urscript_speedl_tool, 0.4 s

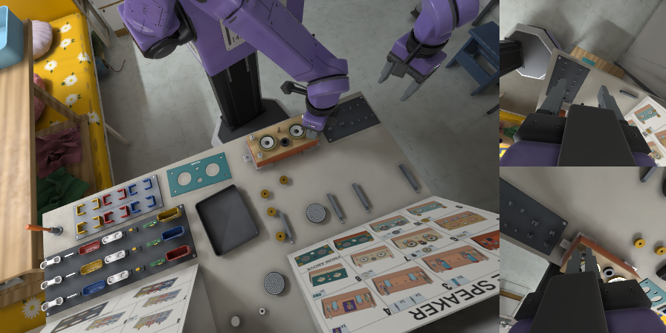R 109 608 332, 0 100 0, -42 0 -91, 13. L 314 543 415, 0 100 0, 58 0 -81, 63. Base. Camera 685, -10 93 36, 99 11 0

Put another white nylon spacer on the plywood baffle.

speedl(in_tool([0.000, 0.001, 0.018, 0.00, 0.00, 0.00]), a=5) # right
rq_move(255) # right
speedl(in_tool([0.000, 0.000, 0.000, 0.00, 0.00, 0.00]), a=5) # left
rq_move(84) # left
set_base([0.000, 0.000, 0.000])
